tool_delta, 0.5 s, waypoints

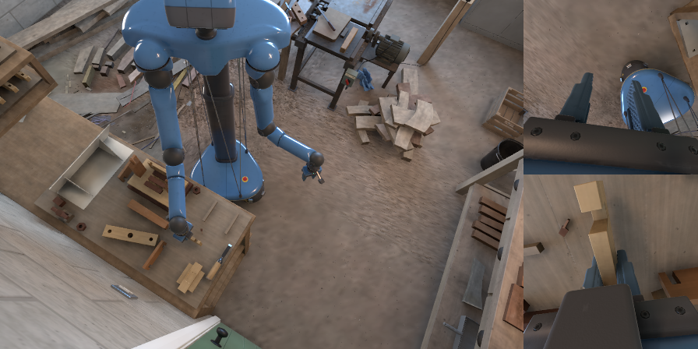R -304 1562 322, 0 100 0, -49 0 -87, 18. L 347 1577 665, 0 100 -1, -96 0 -28, 45. Base. Camera 2443, 5 92 39, 100 -5 0

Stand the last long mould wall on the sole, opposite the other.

R532565405484512500482 L500500500 B500500500
